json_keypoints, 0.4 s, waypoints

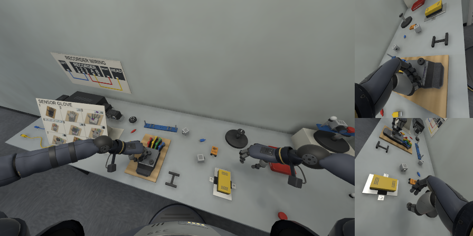R 341 -329 143, 0 -1 -100, 64 77 -1, 30, tips 15 24 125, 24 70 125, 7 70 125, -10 40 66, -21 39 60. L 400 201 65, 0 0 -100, -39 92 0, 13, tips 25 -32 123, 23 -63 125, 5 -56 124, -9 -41 57, -21 -41 52. Base. Head 0 48. Camera 130 1 688, 67 0 -74, 0 -100 0
{"right": {"points": [341.1, -328.0, 263.3, 324.6, -347.8, 143.4, 356.9, -309.4, 143.1], "thumb": [15.3, 24.4, 124.5], "index": [24.1, 69.6, 125.4], "middle": [6.6, 69.6, 125.4], "ring": [-9.9, 40.4, 65.7], "little": [-21.2, 39.0, 59.8]}, "left": {"points": [399.1, 200.8, 185.4, 393.2, 216.0, 65.4, 405.9, 186.0, 65.4], "thumb": [25.4, -31.9, 123.3], "index": [22.5, -63.1, 125.1], "middle": [5.2, -55.9, 123.7], "ring": [-9.4, -40.8, 57.3], "little": [-21.4, -40.6, 52.1]}, "base": [0.0, 0.0, 0.000], "head": [0.000, 0.836]}

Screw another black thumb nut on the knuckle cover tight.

{"right": {"points": [340.5, -328.6, 263.4, 323.9, -348.4, 143.5, 356.4, -309.8, 143.2], "thumb": [15.5, 24.0, 124.6], "index": [24.1, 68.8, 125.4], "ring": [-10.0, 40.3, 65.3], "little": [-21.5, 39.7, 59.0]}, "left": {"points": [396.2, 199.7, 185.5, 398.6, 209.6, 65.5, 393.6, 189.8, 65.5], "thumb": [10.1, -61.6, 109.3], "index": [21.0, -43.7, 118.1], "middle": [5.4, -45.6, 118.8], "ring": [-10.4, -41.7, 56.3], "little": [-21.4, -41.6, 51.1]}, "base": [-0.1, 0.1, 0.001]}
